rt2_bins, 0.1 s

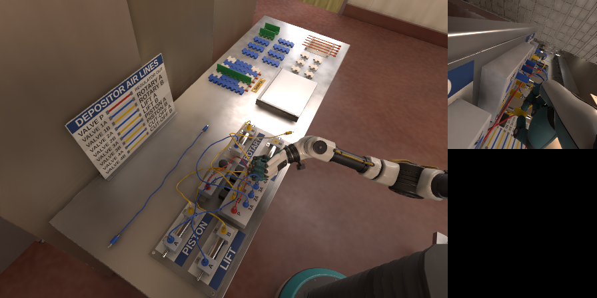R 602 -346 931, 94 -11 -33, 10 99 -3, 2, tips 18 34 106, 18 57 108, 7 45 63, -10 43 57, -22 41 51. Base. Camera 629 145 1688, 8 -58 -81, -97 -23 7

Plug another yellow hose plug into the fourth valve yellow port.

0 128 128 126 128 128 128 255 128 128 128 128 128 128 128 128 128 128 128 128 128 128 128 128 128 128
